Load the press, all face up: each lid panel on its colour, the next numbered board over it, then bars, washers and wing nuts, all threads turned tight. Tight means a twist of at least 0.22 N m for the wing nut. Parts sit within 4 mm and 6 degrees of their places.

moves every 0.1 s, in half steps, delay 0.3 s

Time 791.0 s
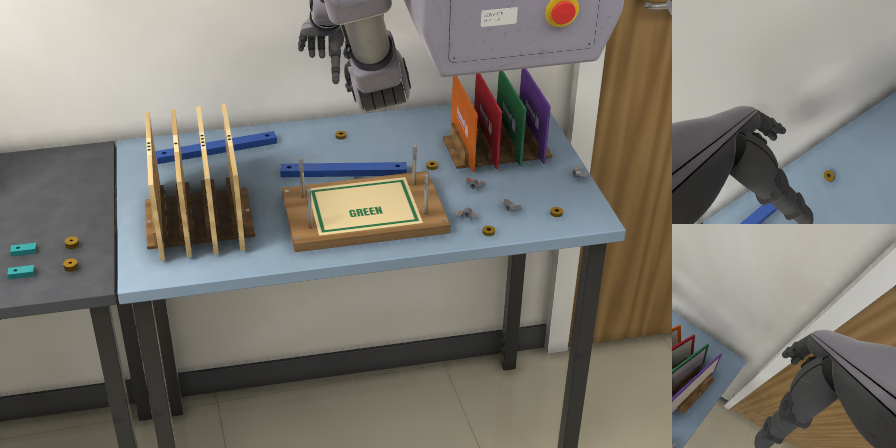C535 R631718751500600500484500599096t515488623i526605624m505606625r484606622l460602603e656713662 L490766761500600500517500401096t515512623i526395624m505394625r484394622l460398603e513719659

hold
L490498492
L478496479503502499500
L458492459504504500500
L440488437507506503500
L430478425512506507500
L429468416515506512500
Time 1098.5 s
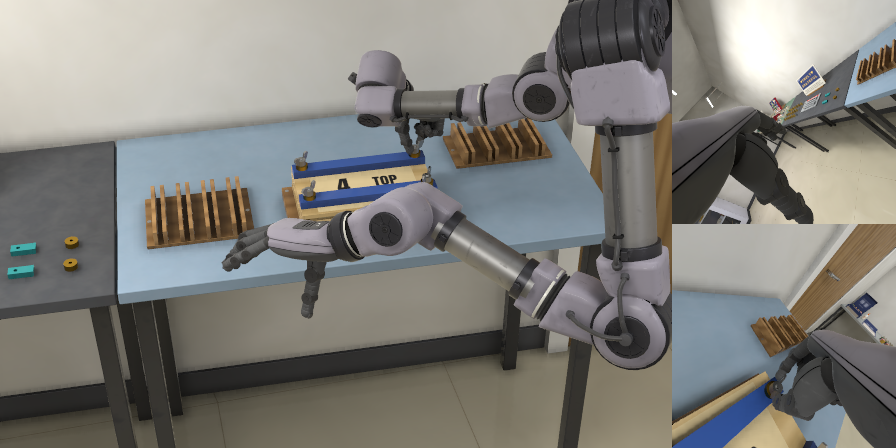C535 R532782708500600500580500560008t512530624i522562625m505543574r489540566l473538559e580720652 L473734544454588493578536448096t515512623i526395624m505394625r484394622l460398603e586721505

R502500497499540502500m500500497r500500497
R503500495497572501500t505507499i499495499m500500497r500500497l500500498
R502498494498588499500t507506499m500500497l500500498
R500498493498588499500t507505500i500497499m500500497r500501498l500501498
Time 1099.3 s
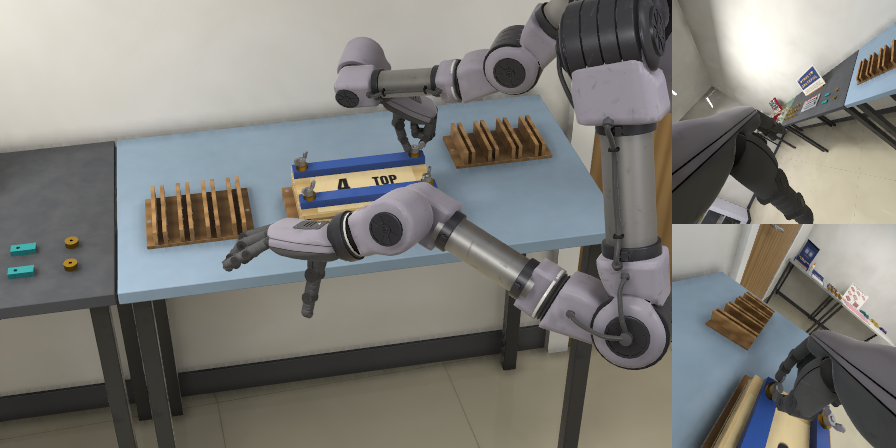C535 R531782709500600501600500503006t507531624i522561626m505544568r489540561l473538555e568711662 L474734544454589493578536448096t515512623i526395624m505394625r484394622l460398603e586721505

R500498490498508499500i500501500r500499503l500499502
R500500490498528499500m500500502
R498498489497544501500t511503501m500500502
R499498487497534501500r500500501l500500501
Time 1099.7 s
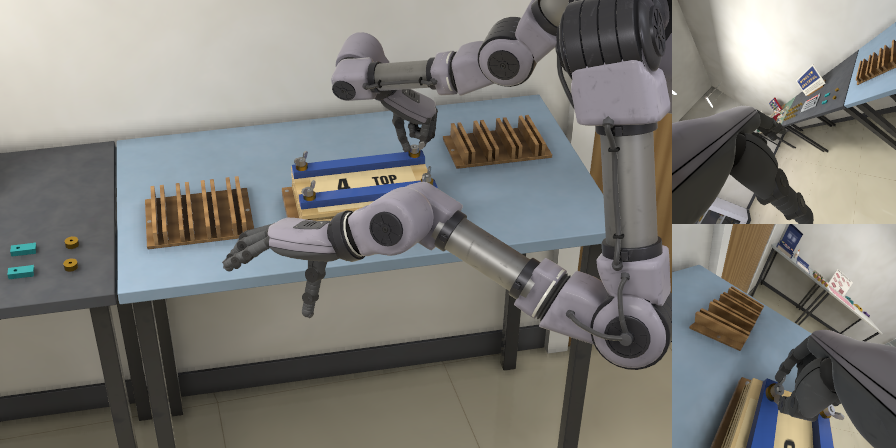C535 R532782709500600501600500495007t504530624i522560625m505543570r489541562l473539556e567710663 L474734544454589493578536448096t515512623i526395624m505394625r484394622l460398603e586721505

Rt515503502
Rr500500501l500500501
R496500485498508503500
Rm500500501
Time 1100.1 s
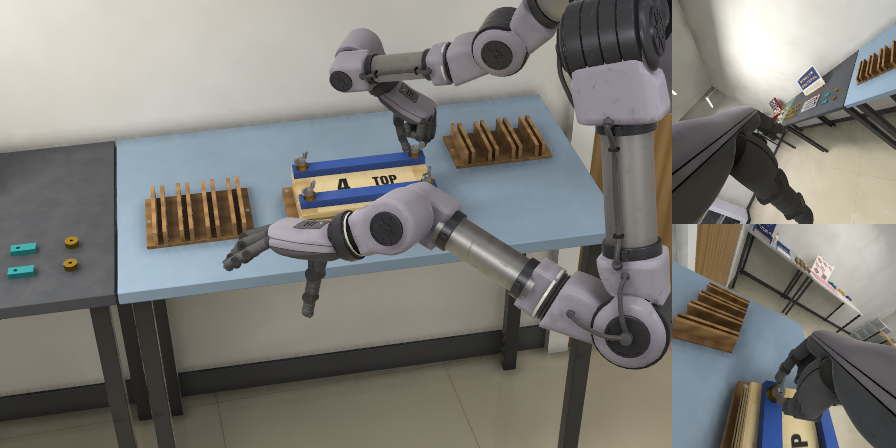C535 R532782709501600501597499477006t498530623i521558625m505543572r489540564l473538557e565707667 L474734544454589493578536448096t515512623i526395624m505394625r484394622l460398603e586721505

R496500485497508501500
hold
hold
R497500483498490503500t515504501
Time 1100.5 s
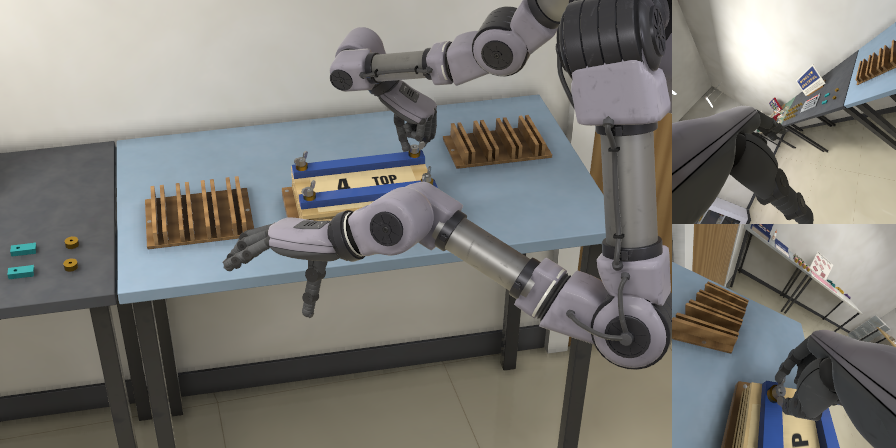C535 R532782710501600501597499476006t498530623i521559625m505543573r489540565l473538558e565707667 L474734544454589493578536448096t515512623i526395624m505394625r484394622l460398603e586721505

R499500484498470503500t514502501i500503500r500500501l500500501
R500498486497448501500t513500501i501505500m500500501
R500492493497434501500t508498501i500505501r500500501
R501476498499438502500t507498500i501505501
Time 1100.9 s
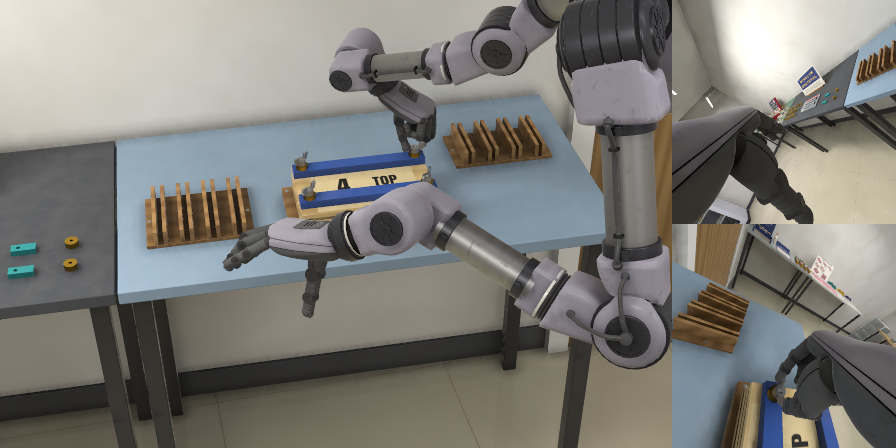C535 R532782709501600501598499481006t499530623i522559625m505543573r489540565l473538558e566708666 L474734544454589493578536448096t515512623i526395624m505394625r484394622l460398603e586721505

R501460506501446503500t508498500
R499450519504442505500t507496500i501505500
R498444530504432508500t503493500i501507500
R502446533504422508500t500490500i501509500
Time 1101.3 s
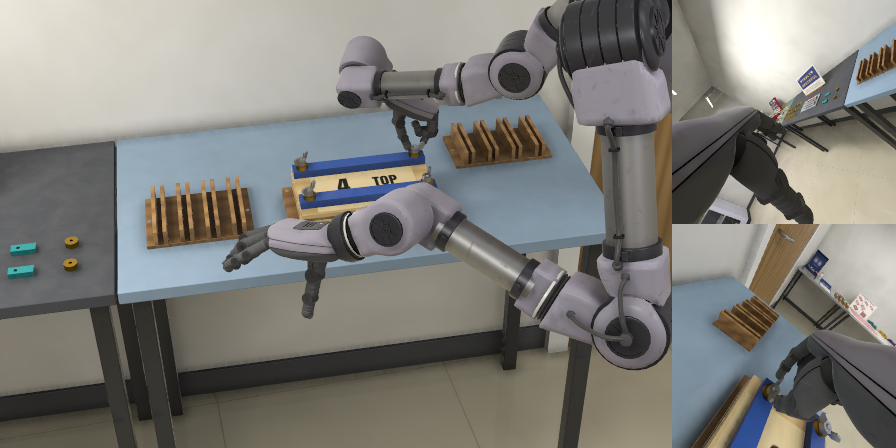C535 R532780708501600500598499519010t510529624i522564626m505543574r489540566l473538559e573715658 L474734544454589493578536448096t515512623i526395624m505394625r484394622l460398603e586721505

R504450529505416506500t498489500i501509500
R504456522507416505500t499489500i501510500
R506458516511418502500t499489500i501511500
R506456509513416502500t500489500i501511500
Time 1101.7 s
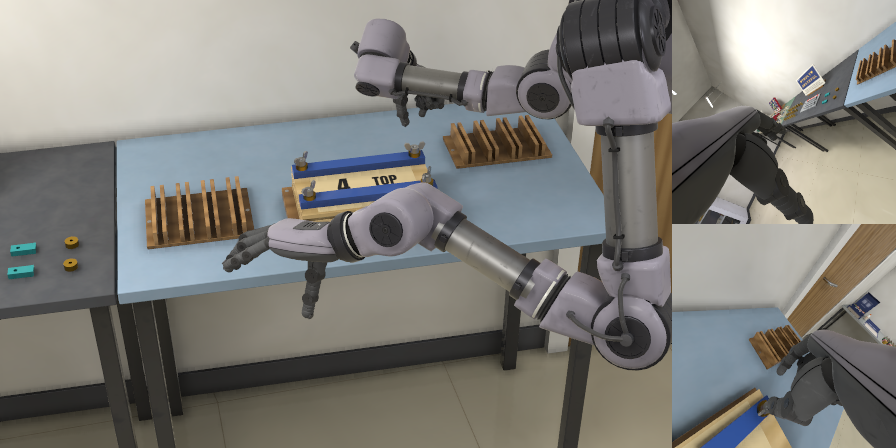C535 R532769713497600501579502562019t517523624i523571626m505543574r489540566l473538559e585721654 L474734544454589493578536448096t515512623i526395624m505394625r484394622l460398603e586721505

R506454502514416500500t500488500i501511500
R505454496518416498500t500491500i501508500
R502456489521418498500
R502456482524420497500
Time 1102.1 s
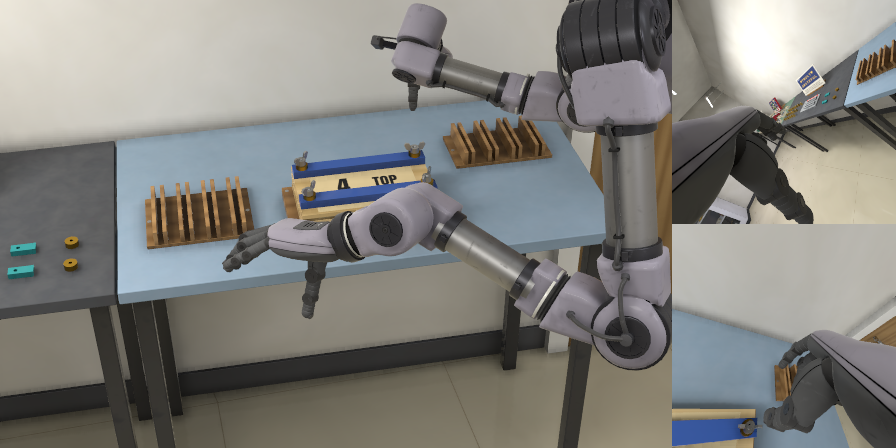C535 R533759717493600503527499596038t515510624i524584626m505543574r489540566l473538559e601726651 L474734544454589493578536448096t515512623i526395624m505394625r484394622l460398603e586721505

R504456476527420496500
R503458471529420496500
R501460467531422497500
R502460462533426498500
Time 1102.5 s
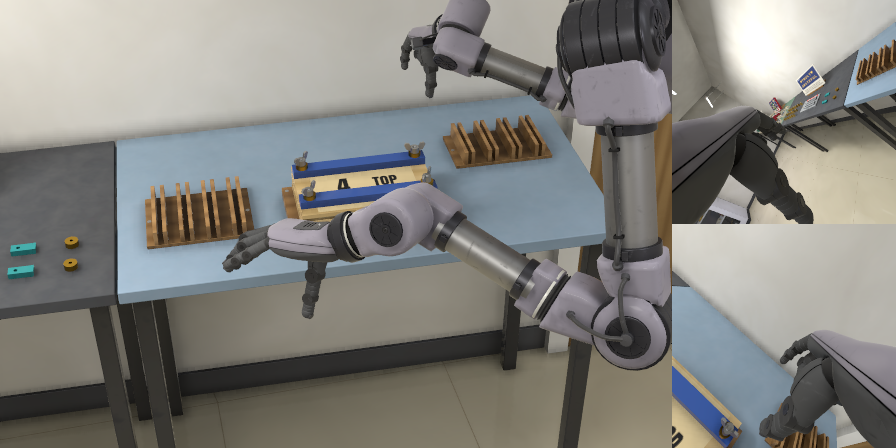C535 R533748716490598514458483589054t515499624i525593626m505543574r489540566l473538559e619727651 L474734544454589493578536448096t515512623i526395624m505394625r484394622l460398603e586721505

R504464462533430498500
R503474468526446498500
R500482478517462500500
R499492487507480500500
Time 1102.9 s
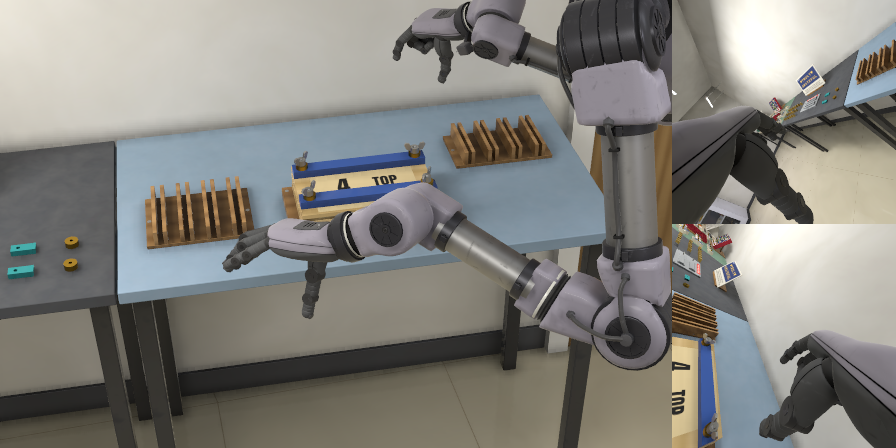C535 R533740710482594528420469551054t515499624i525593626m505543574r489540566l473538559e635725654 L474734544454589493578536448096t515512623i526395624m505394625r484394622l460398603e586721505

hold
hold
hold
R500500500500500500500
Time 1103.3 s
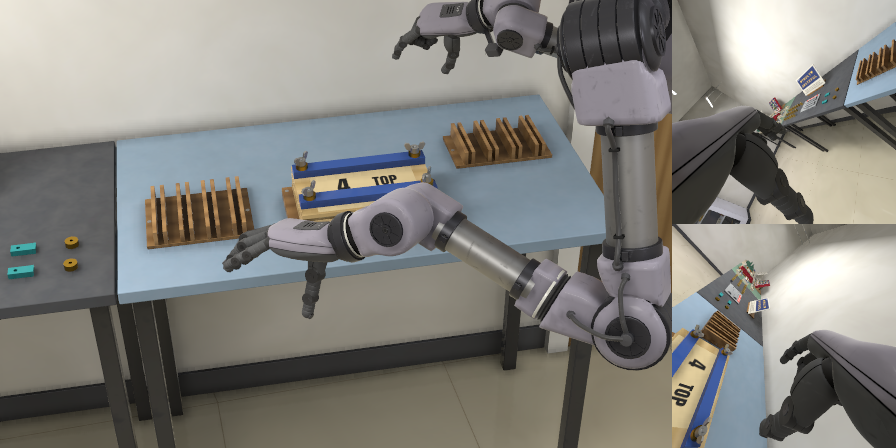C535 R534734704471589536407465512054t515499624i525593626m505543574r489540566l473538559e643721659 L474734544454589493578536448096t515512623i526395624m505394625r484394622l460398603e586721505

hold
hold
hold
hold
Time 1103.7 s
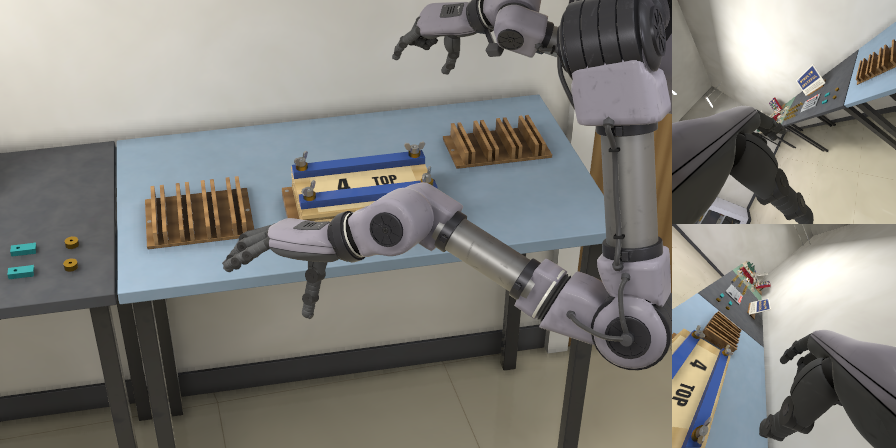C535 R534734704471589535407465512054t515499624i525593626m505543574r489540566l473538559e644721659 L474734544454589493578536448096t515512623i526395624m505394625r484394622l460398603e586721505

hold
hold
hold
hold
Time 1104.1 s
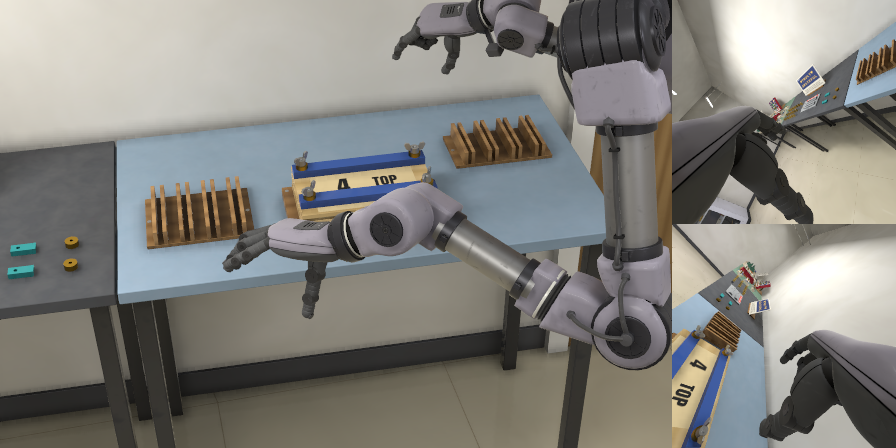C535 R534734704471589535407465512054t515499624i525593626m505543574r489540566l473538559e644721659 L474734544454589493578536448096t515512623i526395624m505394625r484394622l460398603e586721505

done
